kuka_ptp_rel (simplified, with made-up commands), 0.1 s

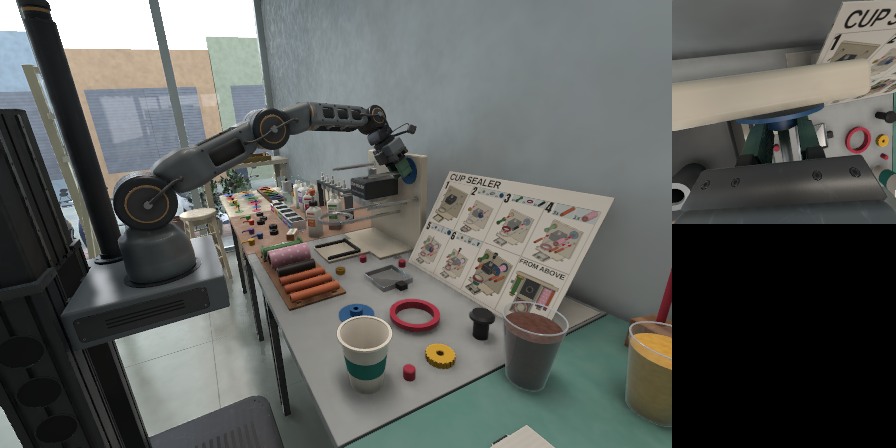R joints -9 61 35 -20 62 12, 760 52 273, 43 -24 -87, -1 -97 26, 30. Torso joints 510. Base. Camera 152 -766 452, 39 87 -32, 90 -43 -7

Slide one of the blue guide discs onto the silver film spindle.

PTP_REL {A1 0.02, A2 0.29, A3 -0.51, A4 0.07, A5 0.39, A6 -0.11}
GRIP(21.3)
